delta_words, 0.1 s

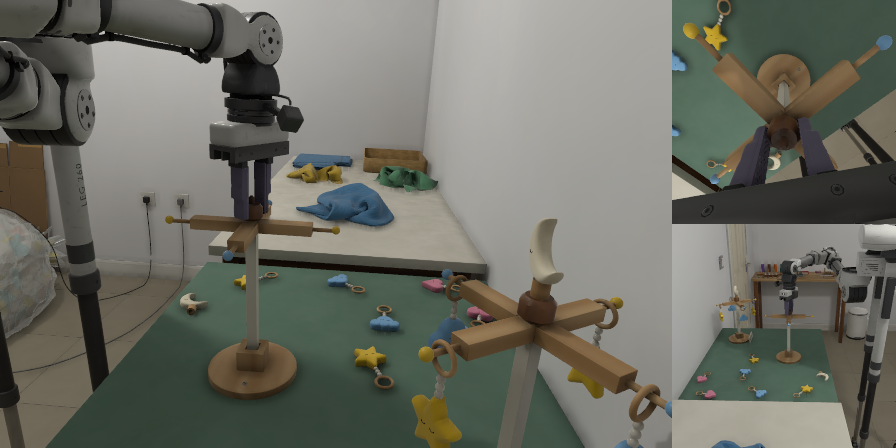R -113 182 633, 0 100 0, -53 0 -85, 31. Base. Camera 456, 1 30 95, 100 -5 0

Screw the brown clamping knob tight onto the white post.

R right 0 cw 28 close 31 B500500500
